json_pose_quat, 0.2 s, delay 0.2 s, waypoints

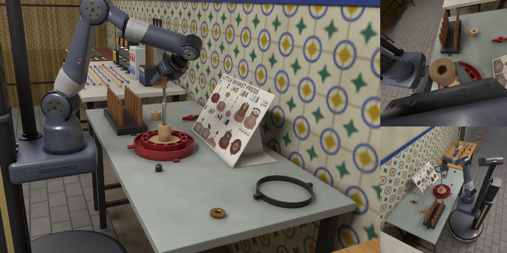R 425 -46 296, -26 72 -65, 94 34 -1, 52. Base. Camera -16 -1335 587, 38 86 -33, 92 -40 3
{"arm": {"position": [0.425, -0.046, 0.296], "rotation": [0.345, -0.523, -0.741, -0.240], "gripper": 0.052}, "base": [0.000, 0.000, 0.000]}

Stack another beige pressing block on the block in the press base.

{"arm": {"position": [0.452, -0.024, 0.294], "rotation": [0.345, -0.525, -0.739, -0.244], "gripper": 0.044}}
